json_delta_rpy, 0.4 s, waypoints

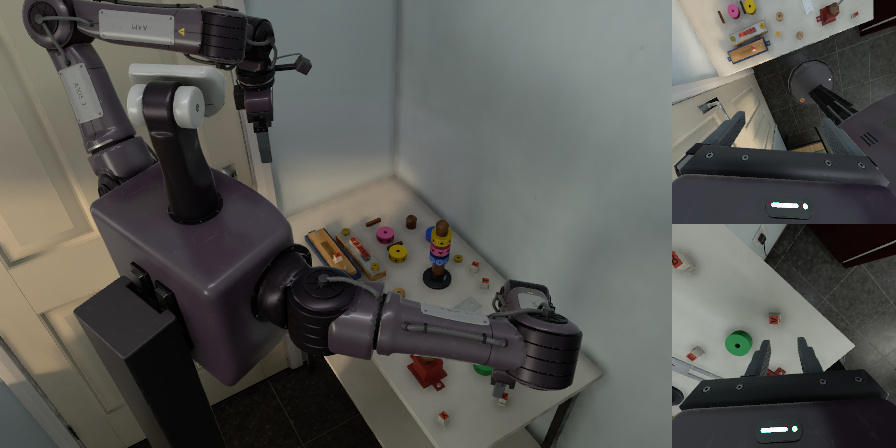R 423 -387 99, 0 0 -100, -91 -41 0, 38. L 323 138 585, 0 0 -100, -70 -71 0, 110. Base. Camera -278 -589 1227, 53 49 -69, 64 -76 -5

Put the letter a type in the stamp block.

{"right": {"position": {"x": 23.4, "y": -11.1, "z": -51.3}, "rotation": {"roll": 0.1, "pitch": -0.4, "yaw": -8.0}}, "left": {"position": {"x": 0.0, "y": 0.3, "z": 0.0}, "rotation": {"roll": -0.1, "pitch": 0.1, "yaw": 0.0}}}
